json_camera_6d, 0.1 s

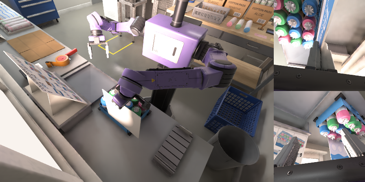R -242 -226 861, 4 94 33, 99 -9 14, 94. L -73 62 602, -28 45 85, -64 57 -51, 6. Base. Camera 808, 5 -63 -77
{"right": {"position": [-0.242, -0.226, 0.861], "rotation": [-0.158, -0.321, 0.934, 0.987, -0.090, 0.136], "gripper": 0.094}, "left": {"position": [-0.073, 0.062, 0.602], "rotation": [0.716, 0.687, -0.126, -0.641, 0.574, -0.509], "gripper": 0.006}, "base": [0.000, 0.000, 0.000]}

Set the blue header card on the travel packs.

{"right": {"position": [-0.242, -0.226, 0.861], "rotation": [-0.156, -0.325, 0.933, 0.987, -0.089, 0.134], "gripper": 0.094}, "left": {"position": [-0.118, 0.031, 0.625], "rotation": [0.719, 0.682, -0.134, -0.640, 0.574, -0.511], "gripper": 0.000}, "base": [0.000, 0.000, 0.000]}
